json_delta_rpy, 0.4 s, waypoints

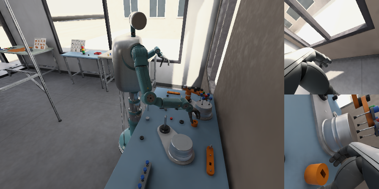R 447 -410 60, 21 -35 -91, 86 51 0, 67, tips 15 6 125, 21 88 126, 4 87 125. L 447 386 253, 0 0 -100, -98 -20 0, 96, tips 15 12 123, 21 -106 124, 4 -106 125. Base. Camera -130 -1173 852, 15 84 -53, 98 -19 -3

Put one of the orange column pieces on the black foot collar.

{"right": {"position": {"x": -0.3, "y": 0.8, "z": -24.8}, "rotation": {"roll": 0.0, "pitch": 0.0, "yaw": 0.1}, "grip": 0.56, "thumb": {"thumb_x": 0.0, "thumb_y": 5.5, "thumb_z": 0.0}, "index": {"index_x": 0.0, "index_y": -7.4, "index_z": 0.0}, "middle": {"middle_x": 0.0, "middle_y": -7.9, "middle_z": 0.0}}}
